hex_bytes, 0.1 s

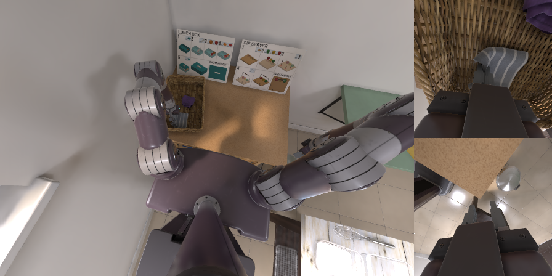R 503 730 194, 1 100 1, 86 -1 51, 34. L -227 860 491, 0 100 -1, 100 0 -5, 5. Base. Camera 1693, 0 93 36, 100 0 0

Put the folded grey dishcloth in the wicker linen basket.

800800800800800800A2E8057F67FE800800800AF3800800800
